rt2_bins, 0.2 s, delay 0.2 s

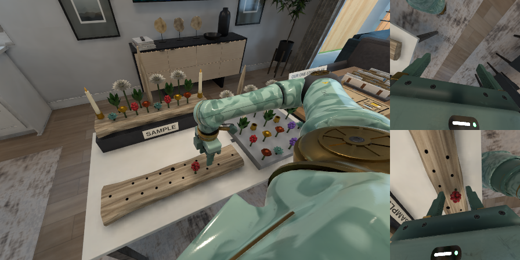R 328 -320 130, 0 0 -100, -94 35 0, 50. L 326 424 309, 0 0 -100, 0 100 0, 110. Base. Head -43 44. Camera 106 -55 606, 52 -49 -70, -68 -73 0

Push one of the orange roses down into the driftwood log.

0 110 94 125 128 128 128 119 128 128 128 128 128 128 0 128 128 128 128 128
